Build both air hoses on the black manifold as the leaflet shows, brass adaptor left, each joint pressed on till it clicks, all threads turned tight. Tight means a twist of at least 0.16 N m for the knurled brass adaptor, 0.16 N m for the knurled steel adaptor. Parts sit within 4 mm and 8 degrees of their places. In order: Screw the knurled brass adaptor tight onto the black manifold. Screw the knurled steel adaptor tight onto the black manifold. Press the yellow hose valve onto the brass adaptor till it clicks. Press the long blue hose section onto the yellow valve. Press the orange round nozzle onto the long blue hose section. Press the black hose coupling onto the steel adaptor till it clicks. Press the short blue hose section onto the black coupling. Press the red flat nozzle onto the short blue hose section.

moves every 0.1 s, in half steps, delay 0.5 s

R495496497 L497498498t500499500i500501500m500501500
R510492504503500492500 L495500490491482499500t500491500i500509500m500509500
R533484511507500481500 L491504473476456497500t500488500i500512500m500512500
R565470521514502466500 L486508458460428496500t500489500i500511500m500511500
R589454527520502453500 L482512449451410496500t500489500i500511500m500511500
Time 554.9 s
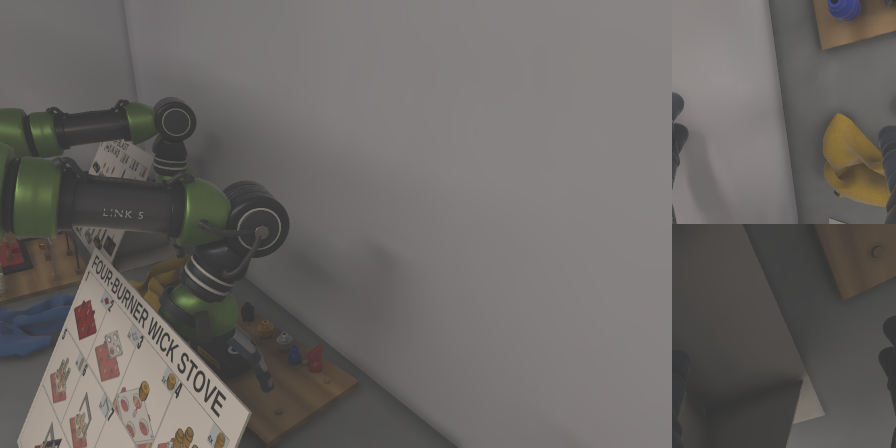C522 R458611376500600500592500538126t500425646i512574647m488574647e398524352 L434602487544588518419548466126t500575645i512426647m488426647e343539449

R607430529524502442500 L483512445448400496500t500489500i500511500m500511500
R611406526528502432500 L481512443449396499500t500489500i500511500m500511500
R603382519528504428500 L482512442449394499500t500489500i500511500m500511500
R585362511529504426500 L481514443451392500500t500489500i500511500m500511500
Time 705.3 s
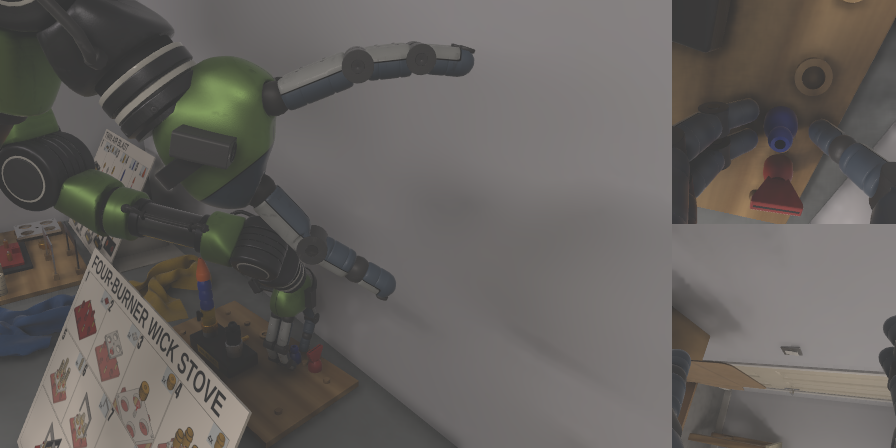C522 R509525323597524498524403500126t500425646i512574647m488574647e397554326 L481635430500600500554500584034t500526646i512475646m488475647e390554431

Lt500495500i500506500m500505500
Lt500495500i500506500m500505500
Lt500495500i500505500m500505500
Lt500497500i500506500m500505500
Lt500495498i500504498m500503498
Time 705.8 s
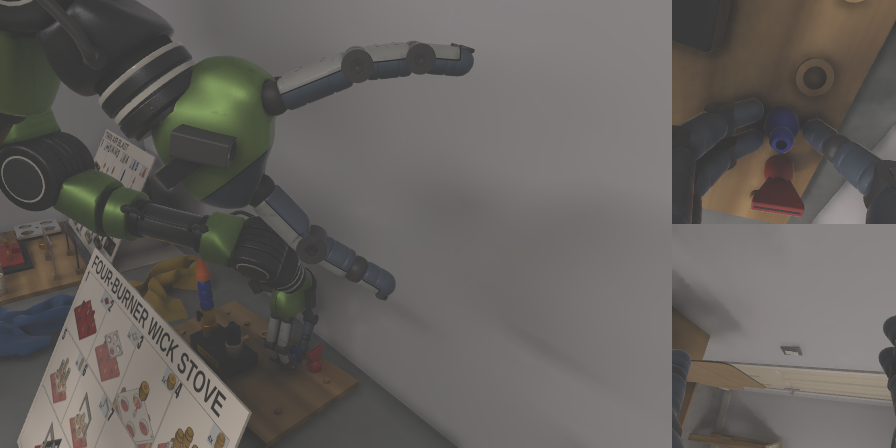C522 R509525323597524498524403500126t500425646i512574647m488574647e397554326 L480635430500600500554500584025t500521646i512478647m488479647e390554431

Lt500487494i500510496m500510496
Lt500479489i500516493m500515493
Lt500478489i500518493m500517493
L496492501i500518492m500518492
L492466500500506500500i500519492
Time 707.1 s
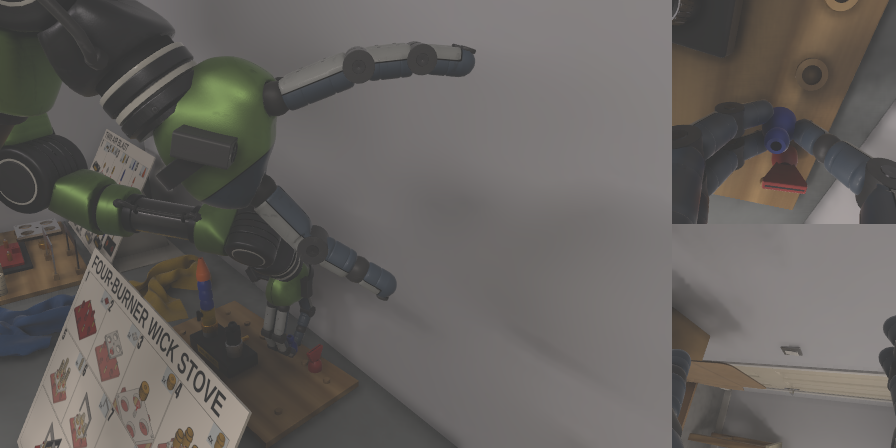C522 R509525323597524498524403500126t500425646i512574647m488574647e396554326 L478628430499600500559501580012t500514644i512484647m488485646e385556432

hold
hold
hold
hold
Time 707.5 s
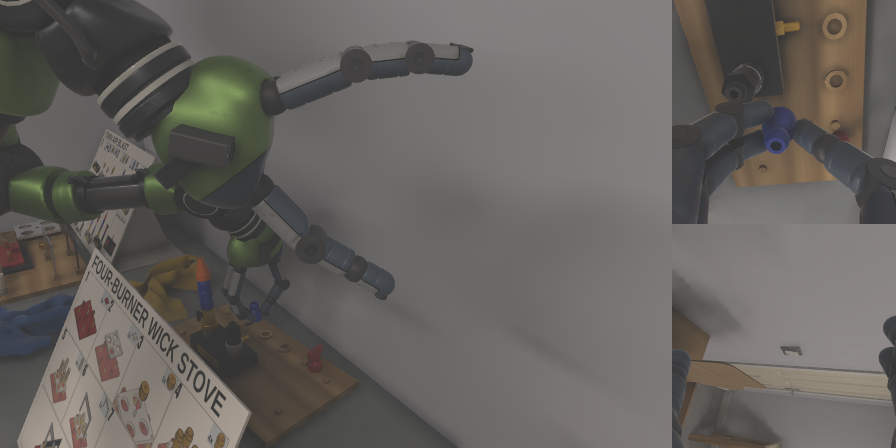C522 R509525323597524498524403500126t500425646i512574647m488574647e396554326 L466613428496600499586504551012t500514644i512484647m488485646e365559436

hold
hold
hold
L498500500
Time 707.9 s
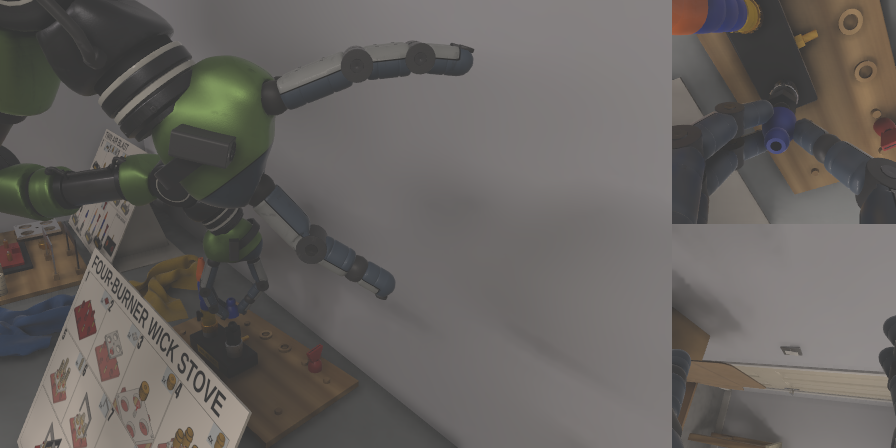C522 R509525323597524498524403500126t500425646i512574647m488574647e397554326 L456611427494600498597507523012t500514644i512484647m488485646e357560437

L498502500
hold
hold
Lt500481491
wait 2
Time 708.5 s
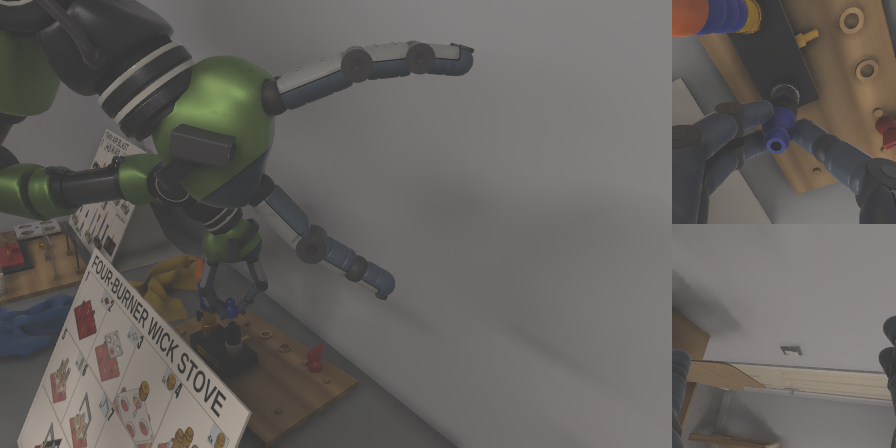C522 R509525323597524498524403500126t500425646i512574647m488574647e397554326 L456611427493600498597507522012t500514644i512484647m488485646e357560437

L498506500502500502500t500474486i500525488m500524489
L498514500t500473485i500526487m500525488
L498520500t500472485
L498520500m500525488
L498520500
L498518500
L498520502
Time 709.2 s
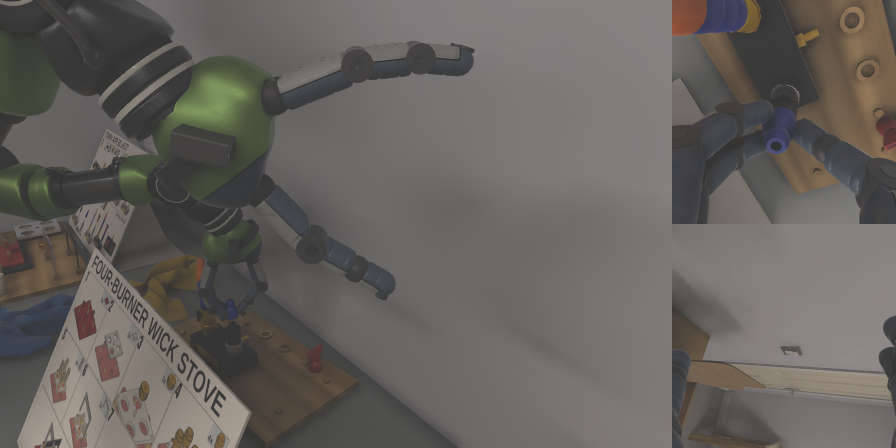C522 R509525323597524498524403500126t500425646i512574647m488574647e397554326 L456611427493600498597507522012t500514644i512484646m488485646e357560437

L496522501
L496524501
L496526501
L494530501
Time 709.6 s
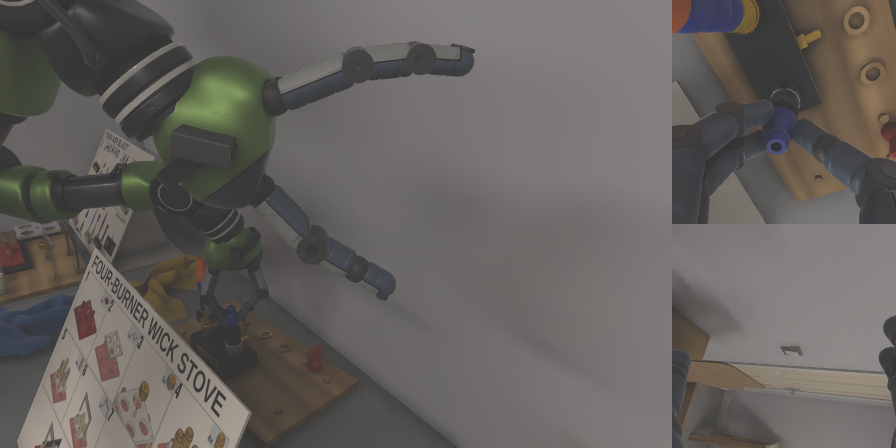C522 R509525323597524498524403500126t500425646i512574647m488574647e397554326 L456614427492600499597508522012t500514644i512485646m488485646e358560437

L494536501500500502500
L493536503t500471483i500525489m500524489
L493532503
L493518503
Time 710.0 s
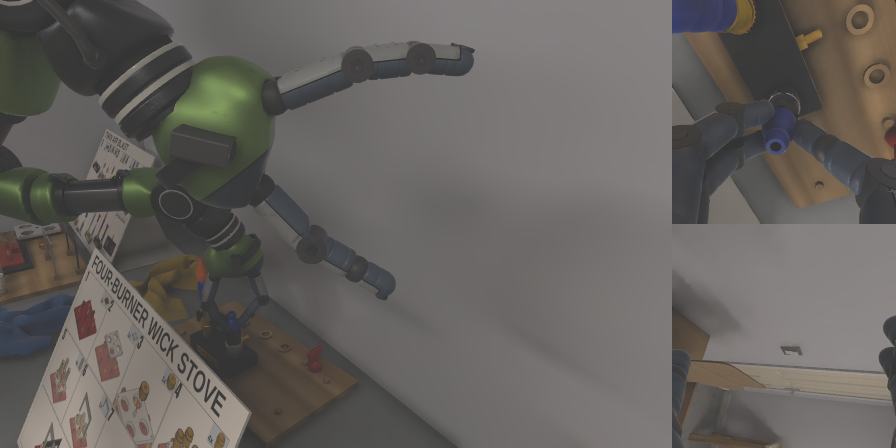C522 R509525323597524498524403500126t500425646i512574647m488574647e397554326 L456617427493600499597508522012t500513644i512485646m488485646e358560437

L494506501
L494496501
L494488501
hold
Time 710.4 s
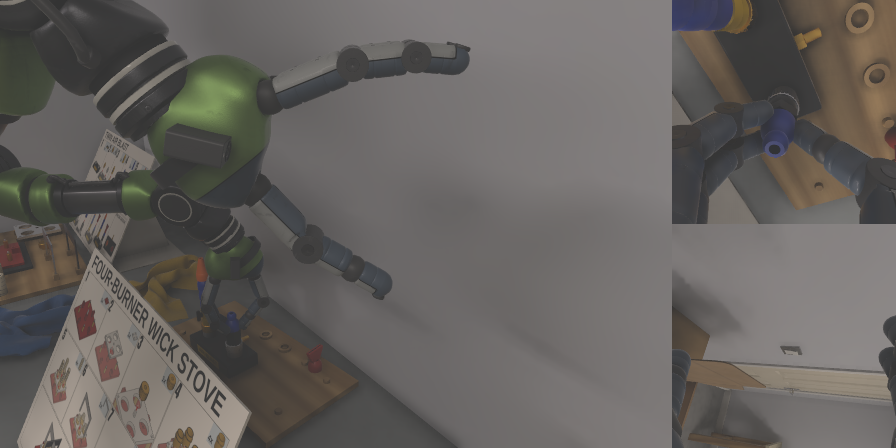C522 R508525323597524498524403500126t500425646i512574647m488574647e397554326 L456618427493600499597507522011t500513643i512484646m488485646e358559437

L494490501
hold
hold
hold
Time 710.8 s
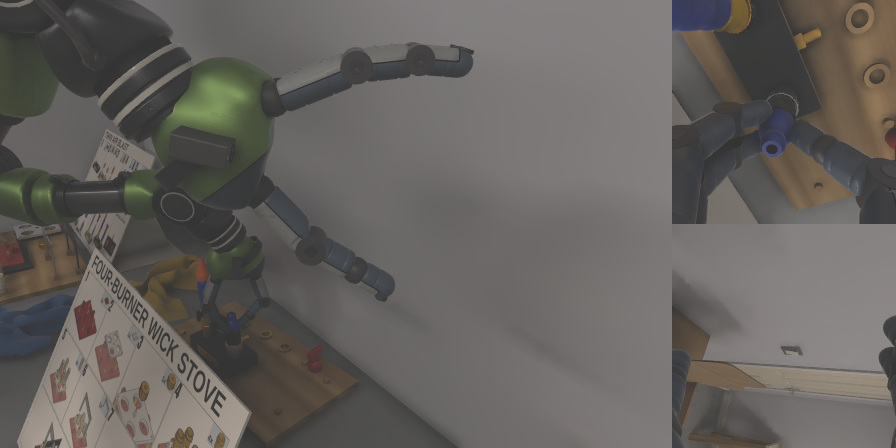C522 R509525323597524498524403500126t500425646i512574647m488574647e397554326 L457618427492600498597508522011t500512642i512483646m488484646e358560437

hold
L498498500
hold
hold
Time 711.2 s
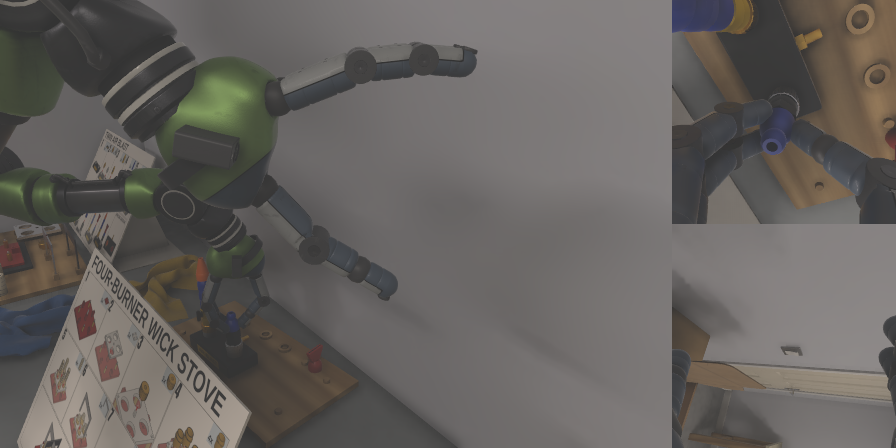C522 R509525323597524498524403500126t500425646i512574647m488574647e397554326 L456617427492600498597508522011t500512643i512484647m488484646e358560437

hold
L498498500
hold
hold
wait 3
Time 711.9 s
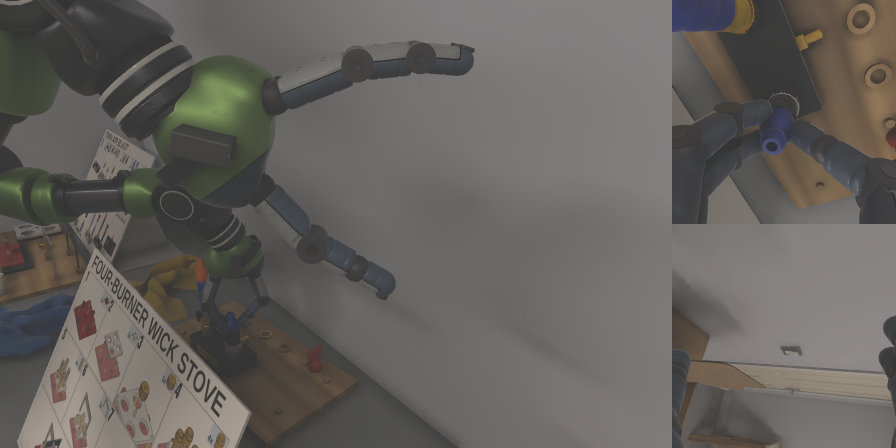C522 R509525323597524498524403500126t500425646i512574647m488574647e397554326 L456617427492600498597508522011t500512643i512484647m488484646e358560437

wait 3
Lt500485493i500515494m500515494
L498494502t500499500i500502500m500502500
L498492502t500501500i500499500m500499500
L498492502t500502500i500498500m500497500
Lt500503499i500497499m500497499
Lt500507500i500492499m500494499
Lt500511502i500490499m500492500
Li500494499m500494500
Lt500506502i500498500
Lt500503501
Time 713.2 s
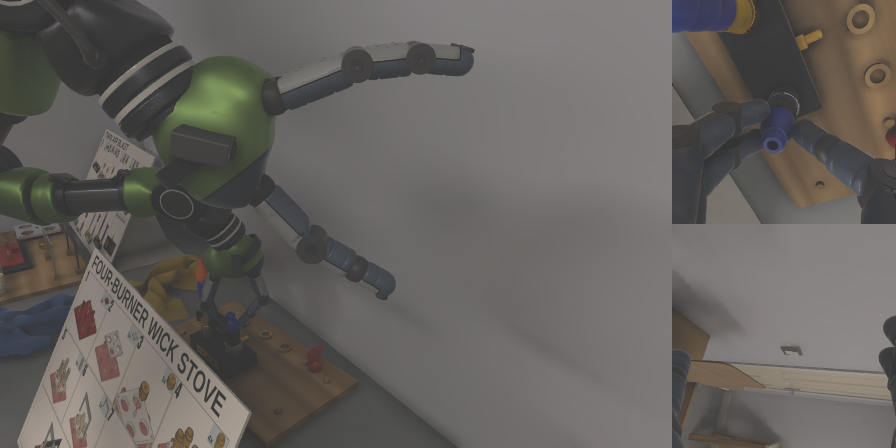C522 R509525323597524498524403500126t500425646i512574647m488574647e397554326 L456617427492600498597508522017t500515644i512481648m488481647e358560437

hold
hold
Lt500501500
L498498500
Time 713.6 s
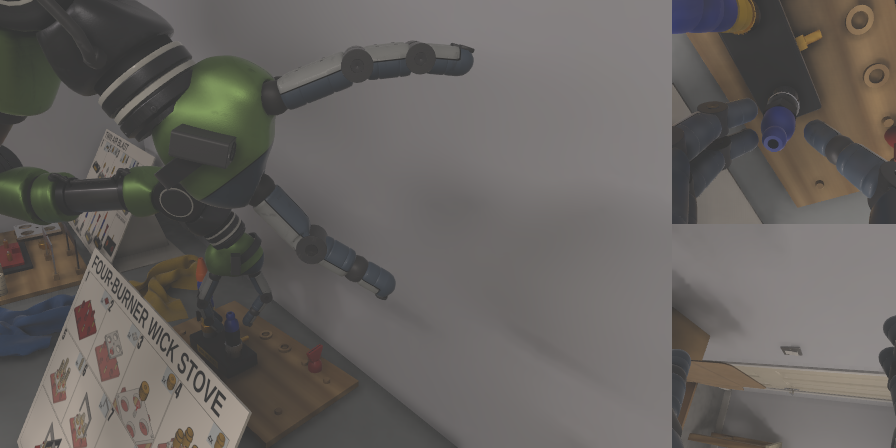C522 R509525323597524498524403500126t500425646i512574647m488574647e397554326 L456616427492600498597508522033t500524645i512473647m488474647e358560437

L498484500500498500500
L500458500500496500500
L513438499502480498500
L535434498504450499500
L560448497507418497500
L577478497509392498500
L587506495509380496500
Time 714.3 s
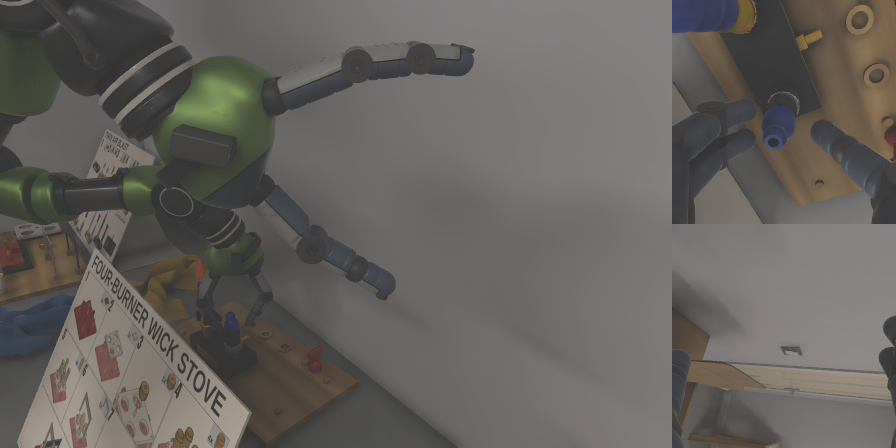C522 R509525323597524498524403500126t500425646i512574647m488574647e397554326 L456616427492600498597508522037t500527646i512473647m488473646e358560437

L591528496510374494500
L590540494510374494500
L587548495508376494500
L583552496508380494500
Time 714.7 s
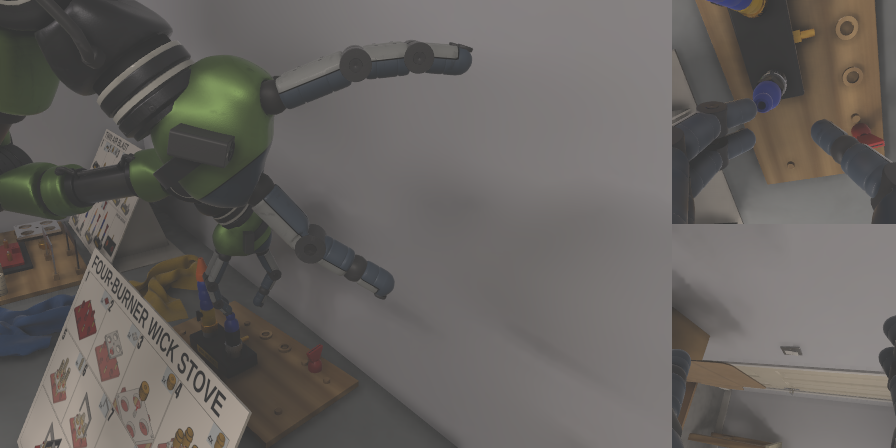C522 R509525323597524498524403500126t500425646i512574647m488574647e397554326 L460607427493600498591507540037t500527646i512473647m488473646e364559436

L577552497506390493500
L562542500505410495500
L539526501503442497500
L516512502502470498500
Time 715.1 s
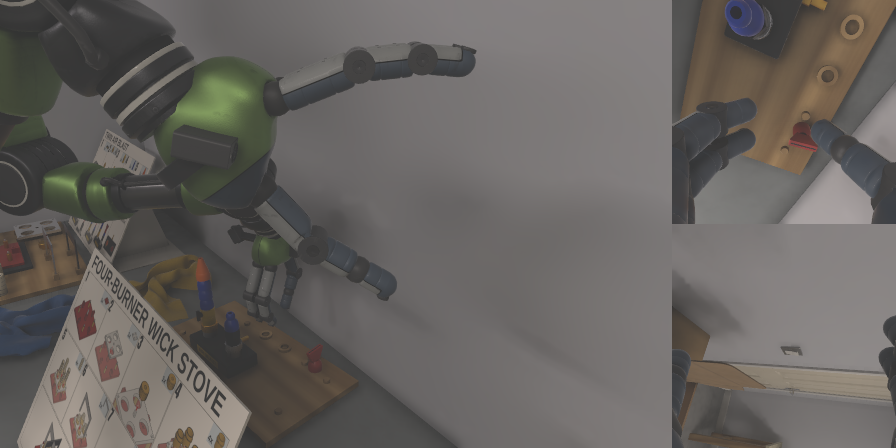C522 R509525323597524498524403500126t500425646i512574647m488574647e397554326 L476611426495600498541503591037t500527646i512473647m488473646e384556431

hold
hold
hold
hold
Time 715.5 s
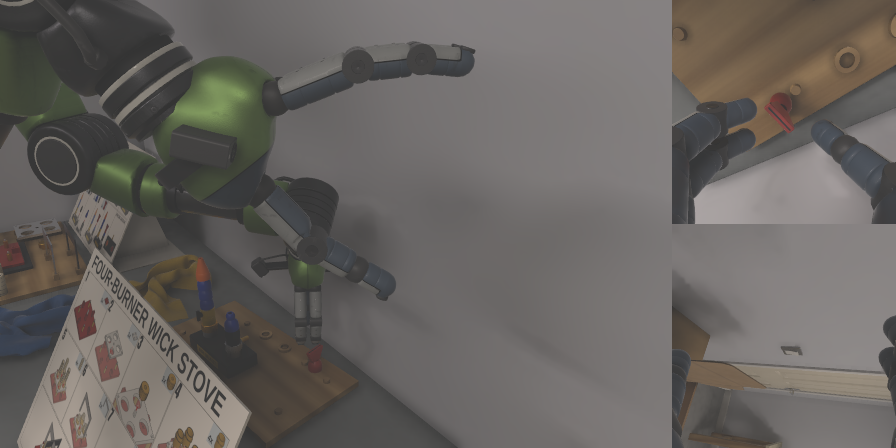C522 R509525323597524498524403500126t500425646i512574647m488574647e397554326 L487619425499600500487500599037t500527646i512473647m488473646e406546426

L500526500
L500550500498500498500
L500568500
L498568500
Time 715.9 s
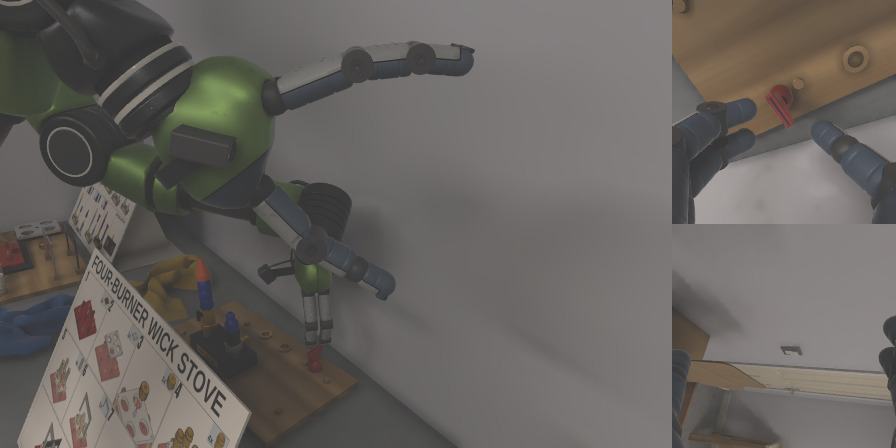C522 R509525323597524498524403500126t500425646i512574647m488574647e396554326 L489620425499600500478500598037t500527646i512473647m488473646e411543426

L498558500
L498546500
L498530500
hold
